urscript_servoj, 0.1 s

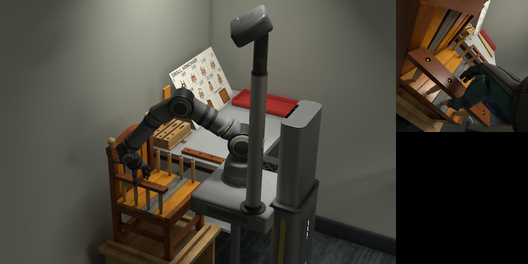R joints -24 50 -3 92 -36 60 137, 478 54 374, -1 0 -100, -3 -100 0, 55, tips 13 6 104, 18 73 105, 3 73 105. Torso joints 571. Base. Camera -774 1883 1782, 42 -77 -47, -88 -48 0
servoj([-0.4160, 0.8652, -0.0566, 1.6128, -0.6353, 1.0485, 2.3990])
rq_move(82)
set_thumb([0.013, 0.006, 0.104])
set_index([0.018, 0.073, 0.105])
set_middle([0.003, 0.073, 0.105])
set_torso([0.571])
set_base([0.000, 0.000, 0.0000])

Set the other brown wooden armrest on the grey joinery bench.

servoj([-0.4181, 0.8797, -0.0582, 1.6080, -0.6366, 1.0387, 2.4056])
set_middle([0.003, 0.074, 0.105])
